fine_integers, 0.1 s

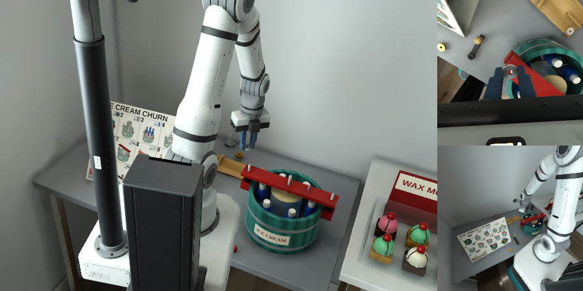R 402 -110 1013, 1 0 -100, 47 -88 0, 22. Base. Camera -750 -182 1852, 80 11 -59, 18 -98 6
40188,-10968,101318,-30449,-7673,-109,2203,0,0,0

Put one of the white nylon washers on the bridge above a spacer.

38660,-12152,100129,-30478,-7686,-15,1688,-5,-1,0
